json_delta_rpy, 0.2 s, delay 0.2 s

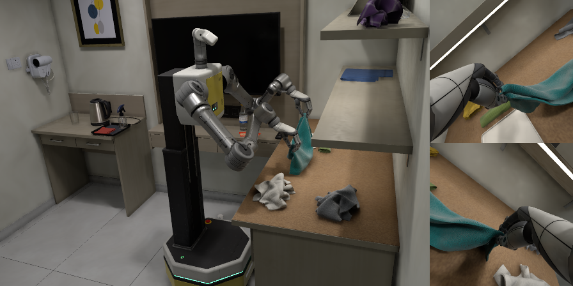R 527 -24 144, 12 0 -99, 99 0 12, 2, tips 19 52 133, 24 71 134, 7 69 136, -11 66 132. L 528 324 212, 13 -2 -99, -99 11 -13, 3, tips 18 -48 134, 25 -70 135, 7 -63 137, -11 -60 132. Base. Camera 884 -1787 887, -37 85 -36, 92 38 -7

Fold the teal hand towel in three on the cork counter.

{"right": {"position": {"x": -14.2, "y": -0.5, "z": -13.0}, "rotation": {"roll": 0.0, "pitch": 1.1, "yaw": 0.0}, "grip": 0.00}, "left": {"position": {"x": -9.1, "y": -7.6, "z": -13.0}, "rotation": {"roll": 0.1, "pitch": 1.0, "yaw": -1.3}, "grip": 0.01}}
